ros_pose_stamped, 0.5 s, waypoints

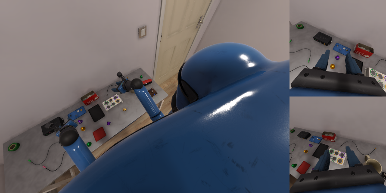R 533 -143 1081, 73 36 -57, 45 -90 0, 51. L 530 256 1037, 78 22 -58, 28 -96 0, 51. Base. Camera 80 -42 1678, 37 -31 -88, -65 -76 0
right_pose: {position: {x: 0.5331, y: -0.1427, z: 1.0809}, orientation: {x: -0.864, y: -0.203, z: -0.449, w: 0.106}}
right_gripper: {position: 0.0511}
left_pose: {position: {x: 0.5304, y: 0.2561, z: 1.0374}, orientation: {x: -0.881, y: -0.124, z: -0.453, w: 0.064}}
left_gripper: {position: 0.0511}
base: {forward: 0.0000, left: 0.0000, turn_left: 0.000}

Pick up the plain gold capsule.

right_pose: {position: {x: 0.5337, y: -0.1432, z: 0.9568}, orientation: {x: -0.864, y: -0.203, z: -0.449, w: 0.106}}
left_pose: {position: {x: 0.5305, y: 0.2568, z: 0.9141}, orientation: {x: -0.881, y: -0.124, z: -0.453, w: 0.064}}
